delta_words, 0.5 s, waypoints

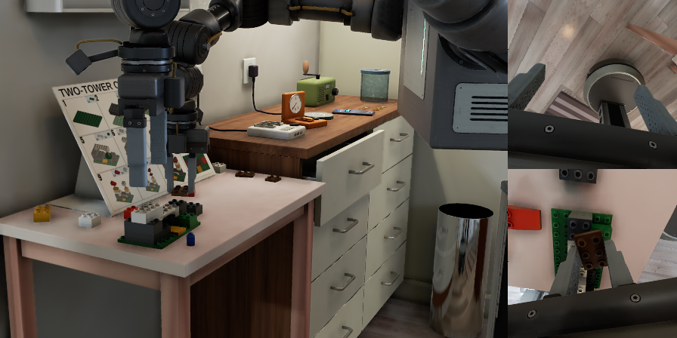R -141 355 1304, 0 100 0, 100 0 -6, 31. L -132 203 845, 0 100 0, 7 0 100, 110. Base. Camera 441, 0 24 97, 100 -1 0

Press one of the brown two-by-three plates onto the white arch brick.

R left 32 down 12 near 30 cw 19 close 31 L right 0 B500500501
